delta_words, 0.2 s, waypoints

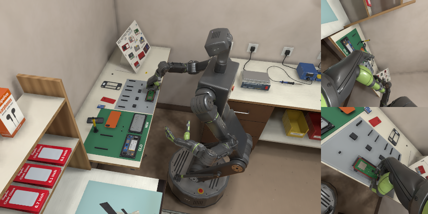R -24 1151 1345, 19 98 -4, -96 20 18, 5, tips 17 32 107, 18 62 108, 6 43 74, -10 40 66, -21 39 60. L 108 926 810, -19 -28 94, 94 -32 10, 96, tips 15 12 123, 21 -106 124, 4 -106 125, -13 -107 122, -28 -104 102. Base. Camera 1193, 1 70 71, 100 -2 0

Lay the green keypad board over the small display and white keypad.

R right 3 down 1 near 8 tipnear 1 tipright 7 close 1t500499500i500500500m500500500r500500500l500500500 L right 0t500500500i500500500m500500500 B500500500
